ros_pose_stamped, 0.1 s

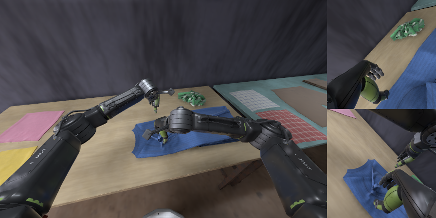R 421 10 937, 0 0 -100, 89 46 0, 42, tips 15 18 124, 21 75 125, 4 76 125, -13 75 122, -28 77 109. L 627 43 939, -1 0 -100, -100 7 1, 42, tips 15 -18 124, 21 -75 125, 4 -75 125, -13 -76 121, -28 -77 110. Base. Head 0 40. Camera 109 0 1369, 76 0 -65, 0 -100 0
right_pose: {position: {x: 0.4205, y: 0.0095, z: 0.9372}, orientation: {x: 0.522, y: 0.853, z: 0.001, w: 0.001}}
right_gripper: {position: 0.0423}
right_thumb: {thumb_x: 0.0150, thumb_y: 0.0182, thumb_z: 0.1240}
right_index: {index_x: 0.0210, index_y: 0.0754, index_z: 0.1252}
right_middle: {middle_x: 0.0039, middle_y: 0.0756, middle_z: 0.1251}
right_ring: {ring_x: -0.0125, ring_y: 0.0754, ring_z: 0.1217}
right_little: {little_x: -0.0280, little_y: 0.0774, little_z: 0.1088}
left_pose: {position: {x: 0.6274, y: 0.0433, z: 0.9390}, orientation: {x: 0.682, y: -0.731, z: 0.000, w: 0.003}}
left_gripper: {position: 0.0417}
left_thumb: {thumb_x: 0.0152, thumb_y: -0.0182, thumb_z: 0.1242}
left_index: {index_x: 0.0211, index_y: -0.0748, index_z: 0.1251}
left_middle: {middle_x: 0.0042, middle_y: -0.0749, middle_z: 0.1250}
left_ring: {ring_x: -0.0126, ring_y: -0.0760, ring_z: 0.1214}
left_little: {little_x: -0.0278, little_y: -0.0773, little_z: 0.1096}
base: {forward: 0.0000, left: 0.0000, turn_left: 0.000}
head: {pan: 0.000, tilt: 0.699}

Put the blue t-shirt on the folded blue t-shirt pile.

right_pose: {position: {x: 0.4186, y: 0.0179, z: 0.9331}, orientation: {x: 0.522, y: 0.853, z: 0.001, w: 0.001}}
right_gripper: {position: 0.0422}
right_thumb: {thumb_x: 0.0150, thumb_y: 0.0178, thumb_z: 0.1238}
right_index: {index_x: 0.0210, index_y: 0.0755, index_z: 0.1252}
right_middle: {middle_x: 0.0038, middle_y: 0.0760, middle_z: 0.1247}
right_ring: {ring_x: -0.0125, ring_y: 0.0756, ring_z: 0.1218}
right_little: {little_x: -0.0279, little_y: 0.0775, little_z: 0.1088}
left_pose: {position: {x: 0.6245, y: 0.0517, z: 0.9348}, orientation: {x: 0.682, y: -0.731, z: -0.001, w: 0.003}}
left_gripper: {position: 0.0418}
left_thumb: {thumb_x: 0.0150, thumb_y: -0.0183, thumb_z: 0.1242}
left_index: {index_x: 0.0211, index_y: -0.0756, index_z: 0.1250}
left_middle: {middle_x: 0.0039, middle_y: -0.0755, middle_z: 0.1251}
left_ring: {ring_x: -0.0125, ring_y: -0.0760, ring_z: 0.1213}
left_little: {little_x: -0.0277, little_y: -0.0775, little_z: 0.1096}
head: {pan: 0.001, tilt: 0.699}
